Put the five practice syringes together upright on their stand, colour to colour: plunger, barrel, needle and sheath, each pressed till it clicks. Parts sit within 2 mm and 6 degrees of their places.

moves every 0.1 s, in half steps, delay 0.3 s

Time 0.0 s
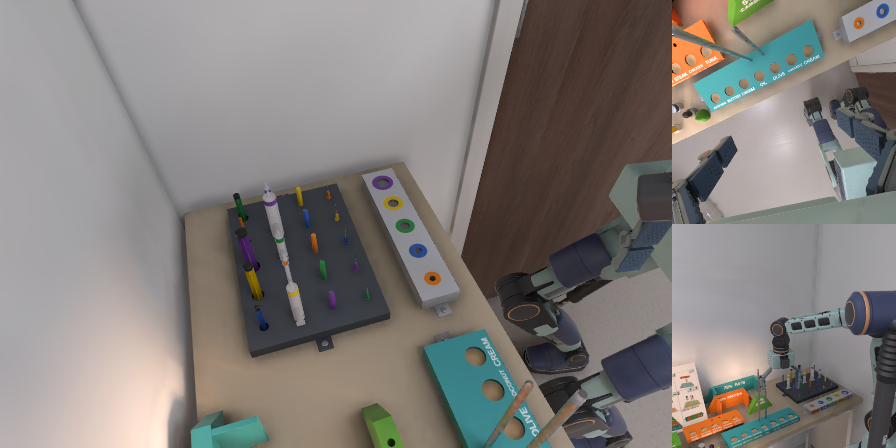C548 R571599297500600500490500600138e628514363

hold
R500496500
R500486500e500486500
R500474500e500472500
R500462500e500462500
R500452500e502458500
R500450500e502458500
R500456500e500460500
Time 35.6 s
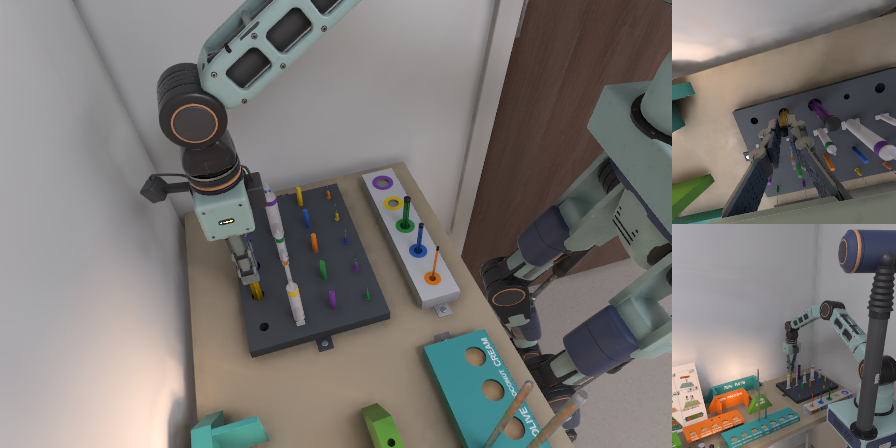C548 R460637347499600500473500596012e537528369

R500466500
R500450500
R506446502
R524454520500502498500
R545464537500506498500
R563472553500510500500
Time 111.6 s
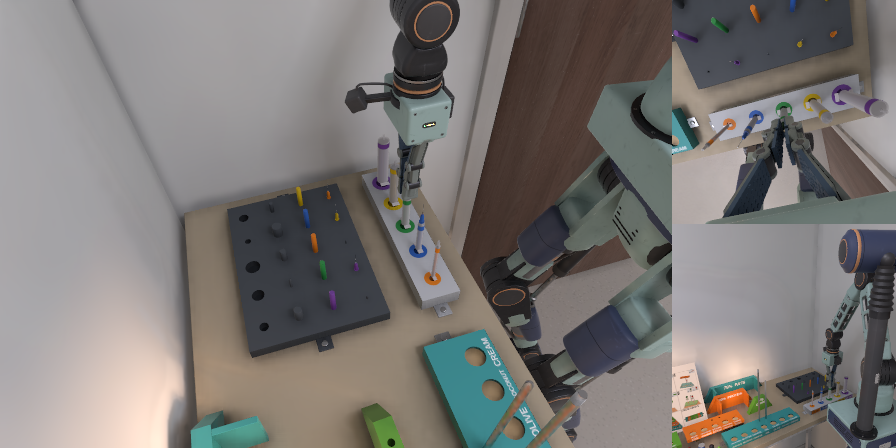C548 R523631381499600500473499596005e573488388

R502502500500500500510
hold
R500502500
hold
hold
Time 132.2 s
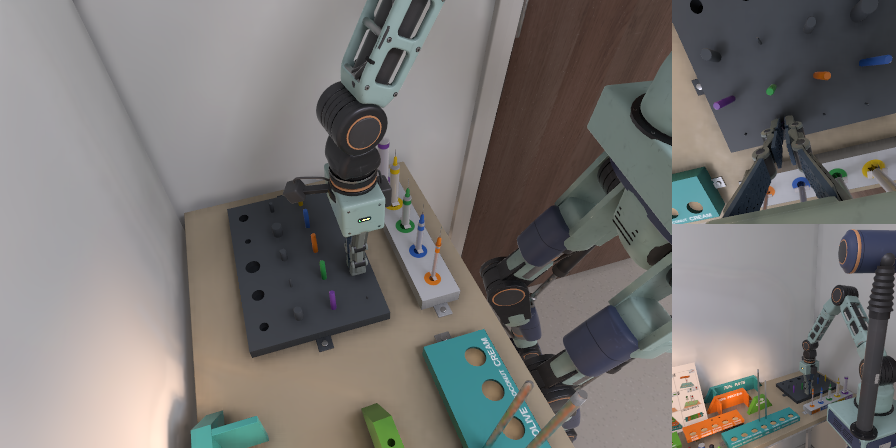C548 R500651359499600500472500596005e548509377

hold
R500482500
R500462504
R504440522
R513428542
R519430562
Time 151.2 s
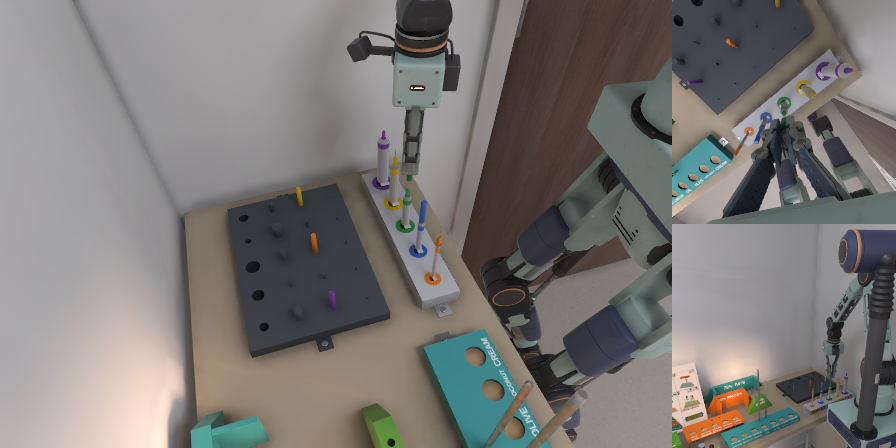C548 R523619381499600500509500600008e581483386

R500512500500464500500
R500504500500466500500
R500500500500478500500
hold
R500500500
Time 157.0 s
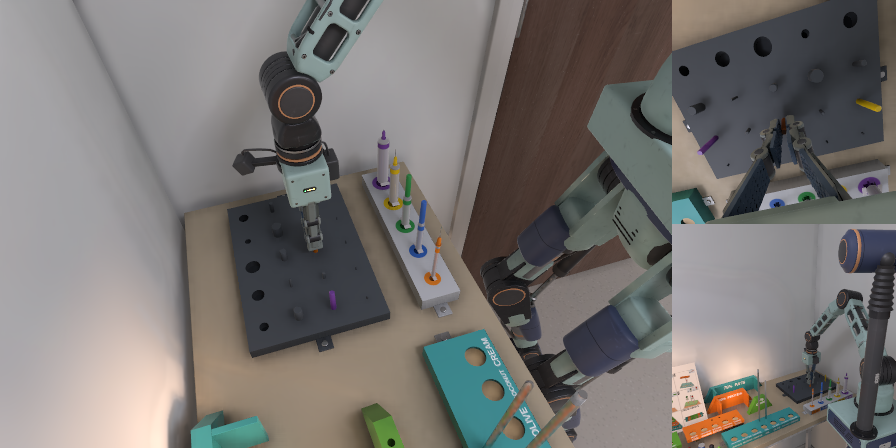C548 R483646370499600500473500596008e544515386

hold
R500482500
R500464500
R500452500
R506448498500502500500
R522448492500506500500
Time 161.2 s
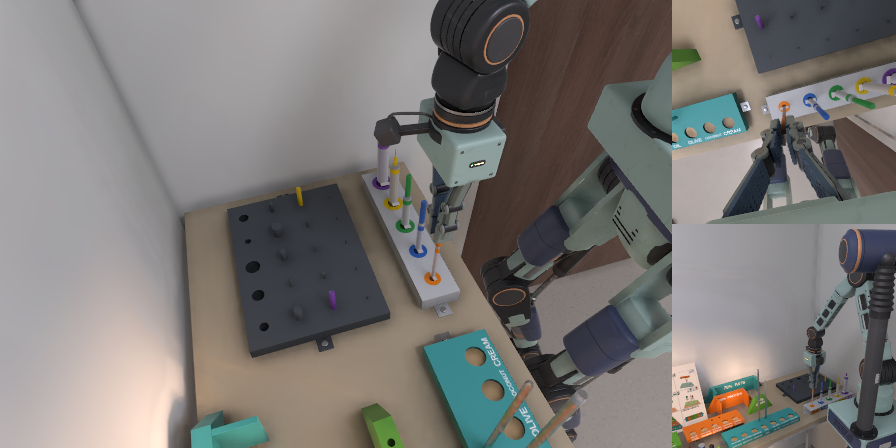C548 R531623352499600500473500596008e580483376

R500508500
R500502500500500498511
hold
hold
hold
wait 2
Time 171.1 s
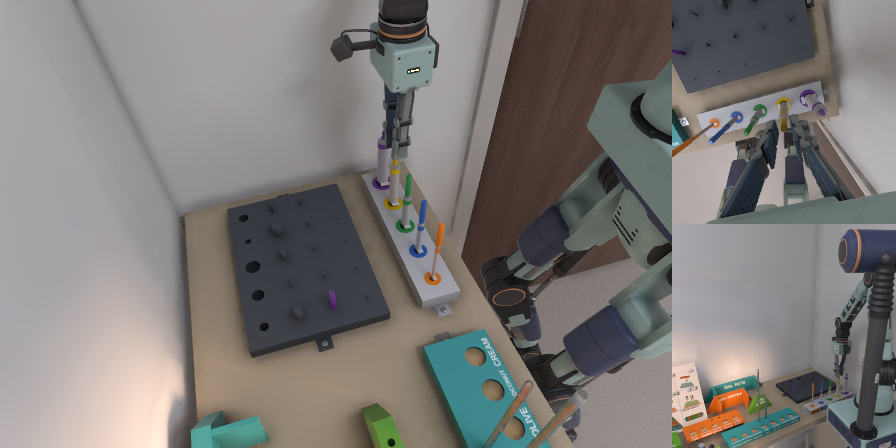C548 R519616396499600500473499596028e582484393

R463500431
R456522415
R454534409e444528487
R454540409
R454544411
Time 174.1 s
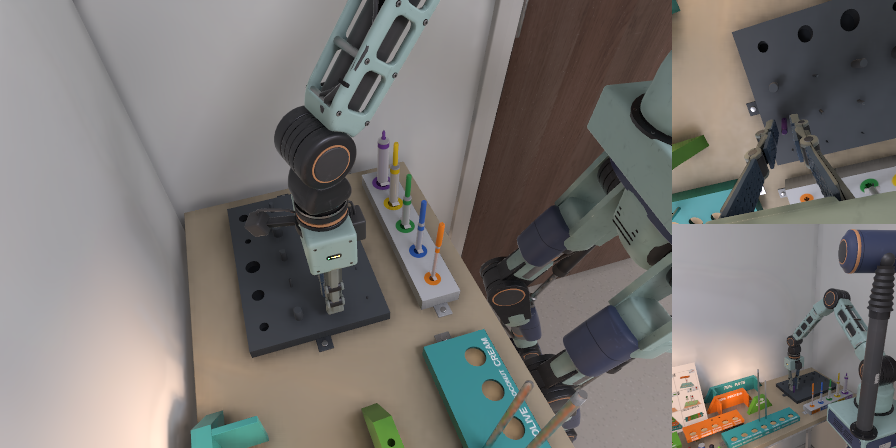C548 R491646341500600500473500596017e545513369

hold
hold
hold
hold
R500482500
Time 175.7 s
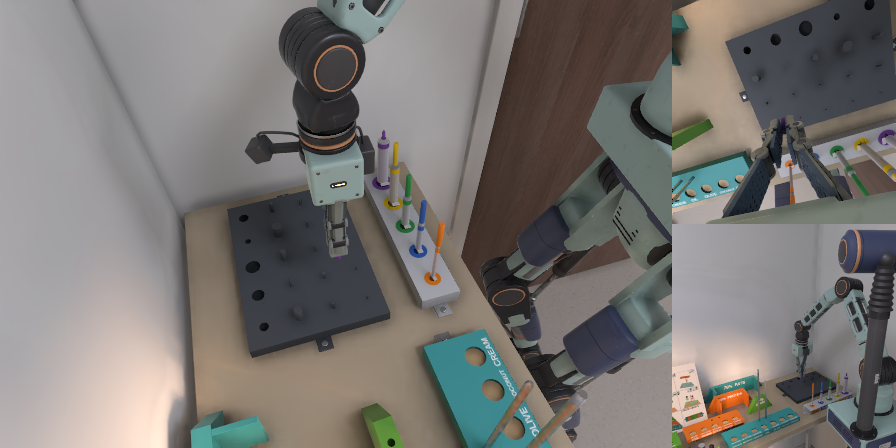C548 R496623354498600500481500598008e561495379

R530466589502516498500
R530466591502516498500e545476531
R530468591500516498500
R532470593500516500500
R532474589502516500500
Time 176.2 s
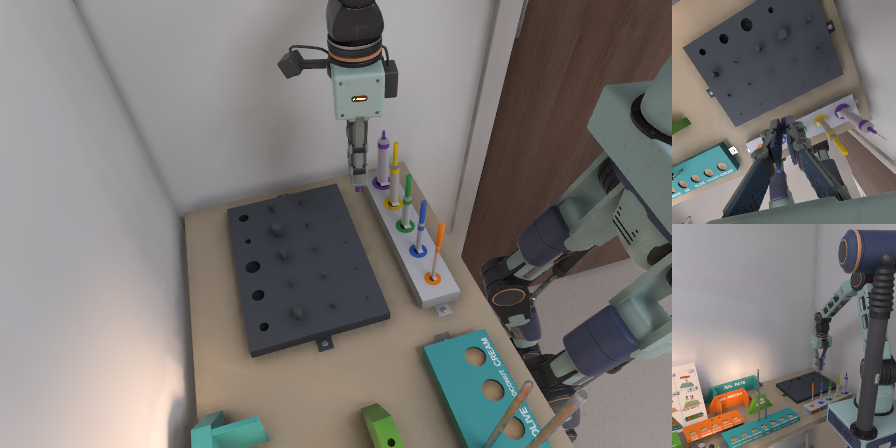C548 R505612381499600500497500600008e574487388

R528478584502514500500
R523488572500512498500
R519496556500510498500
R513502536502506500500
R506506518
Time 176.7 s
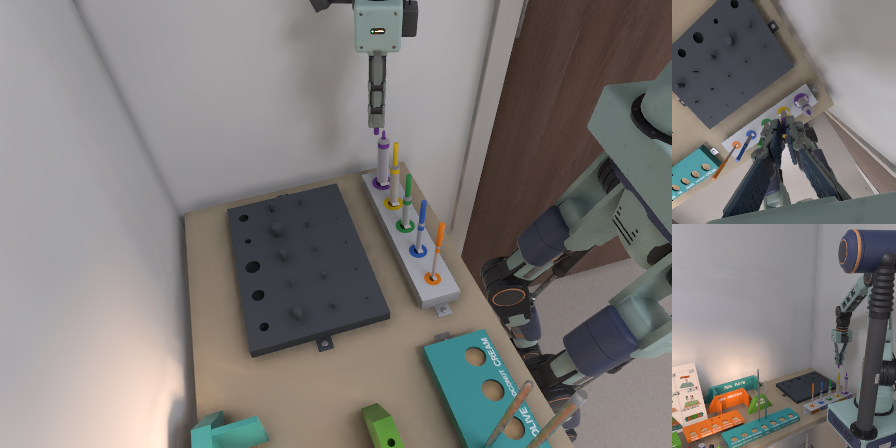C548 R513606405499600500511500599008e584484393

R502506508
R500504502500502500500
hold
R500500500
R500502500
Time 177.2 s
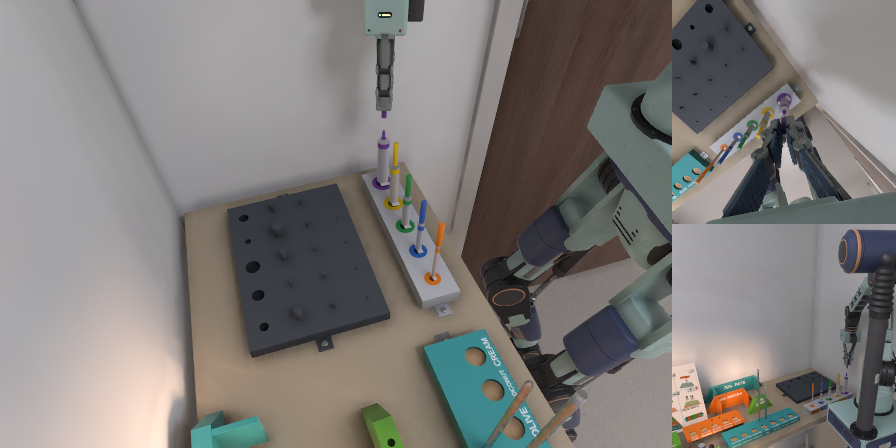C548 R515607410499600500514500599008e584484394

R500512500
R500526500500496500500
R500534500500484500500
R500536500500470500500
R500530500500464500500
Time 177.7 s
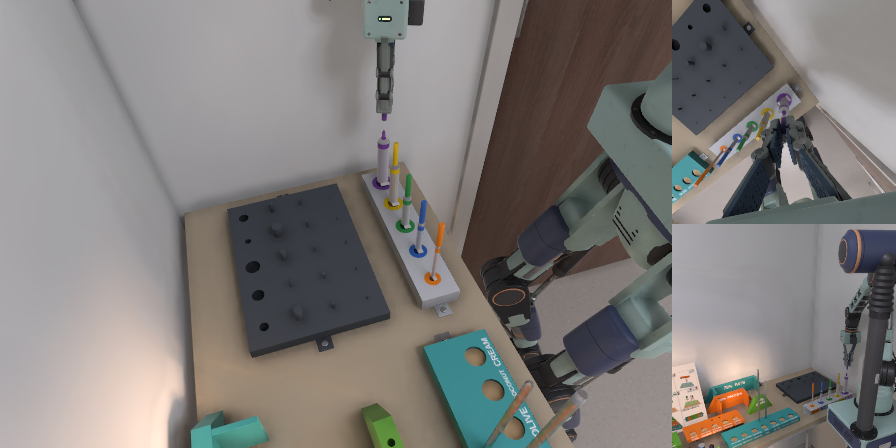C548 R515609410499600500513500599008e583484395

R502524500500464500500
R500512500500464500500
R500504500500466500500
R500500500500478500500
hold
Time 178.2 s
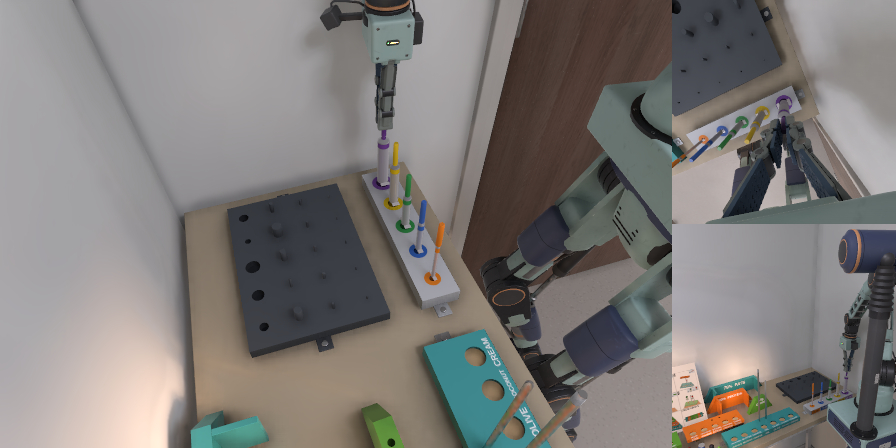C548 R515617410499600500479500598008e579487399

hold
R500506500
R500510500
R500512500
R502514500
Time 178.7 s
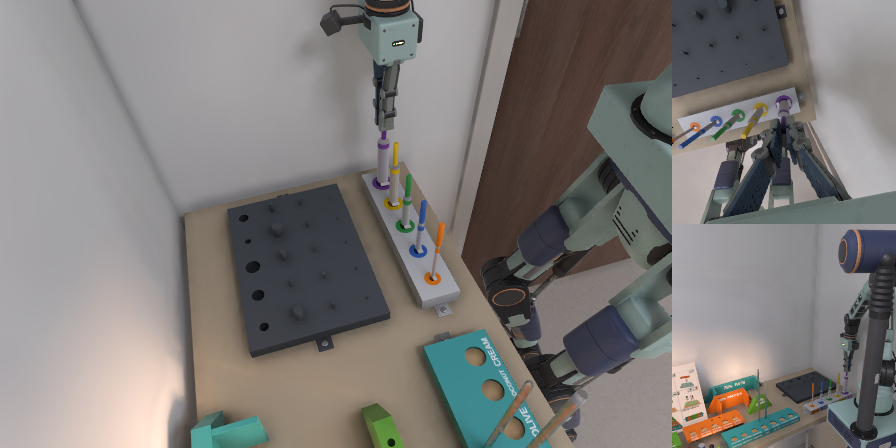C548 R515617410499600500473500596008e579487399

hold
hold
hold
R500508500
R500502500500500498511
hold
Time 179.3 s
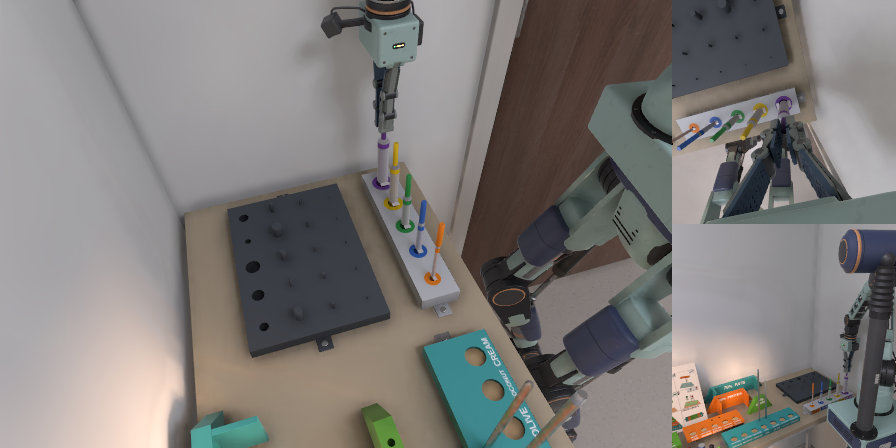C548 R515617410499600500473499596008e579487400

hold
hold
R500498500
hold
hold
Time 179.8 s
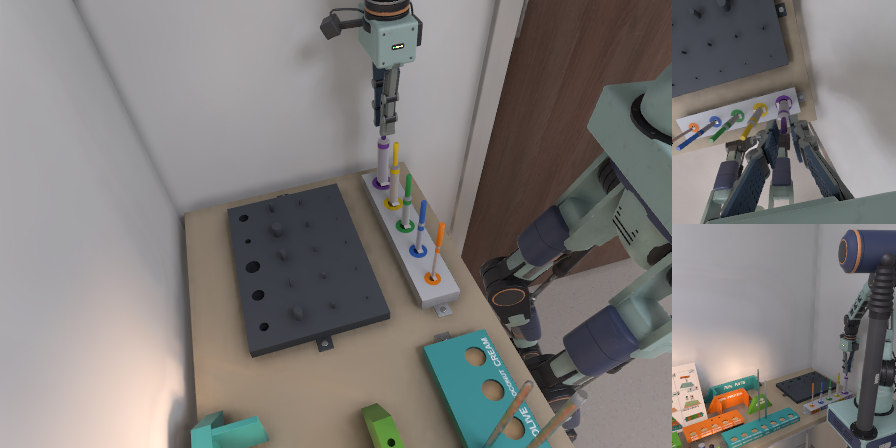C548 R515618410500600500473500596019e579488400

hold
R500484500
R500464500
R500442500
R500428500
R500432500
R500444500
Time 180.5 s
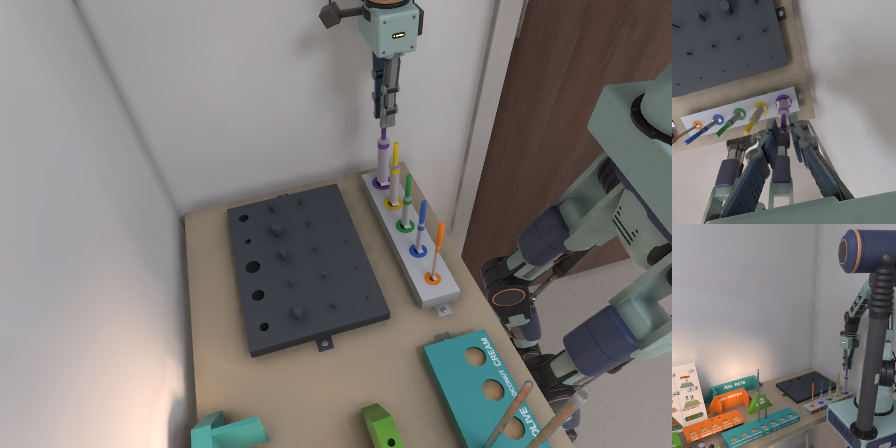C548 R515608410499600500473499596019e583485397

R500462500
R498476500
R500490500
hold
hold
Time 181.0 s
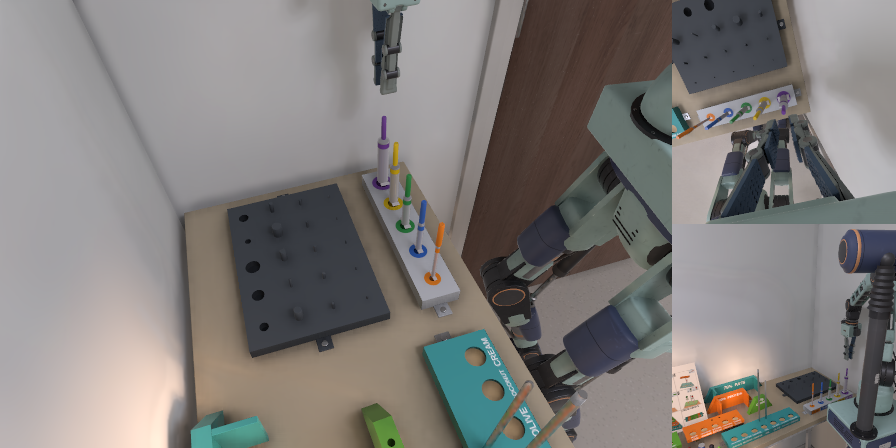C548 R515596410499600500472499596019e589481394

hold
hold
hold
hold
hold
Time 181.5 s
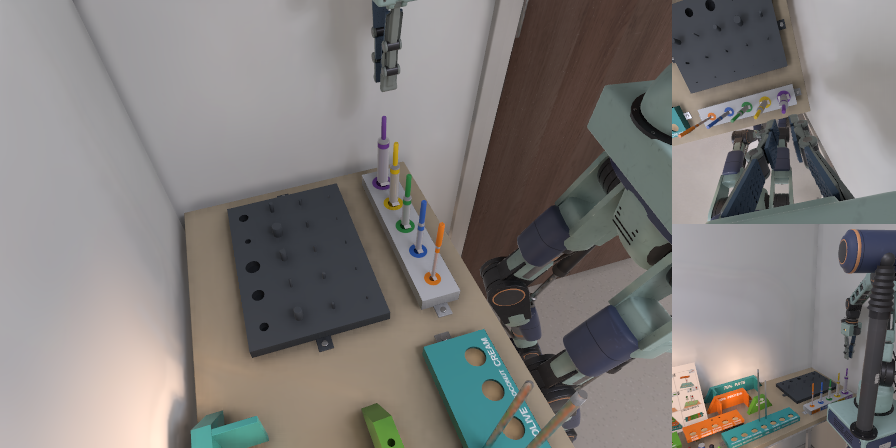C548 R515596410500600500472500596019e589481394

hold
hold
hold
hold
hold
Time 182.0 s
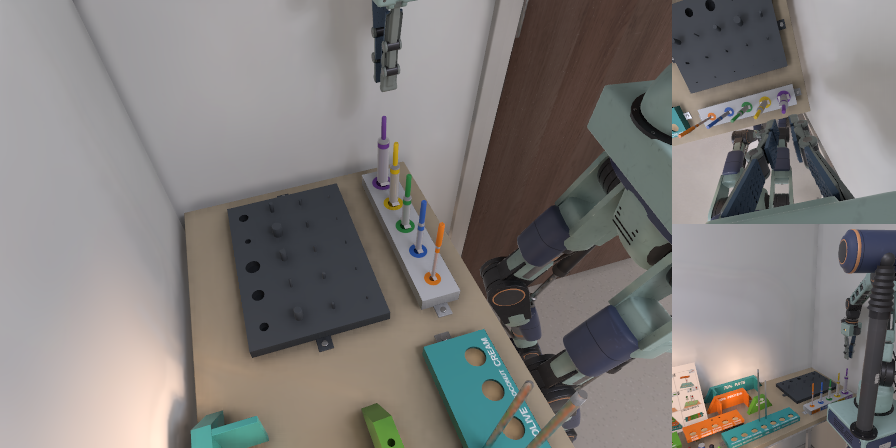C548 R515596410500600500472500596019e589481394

done
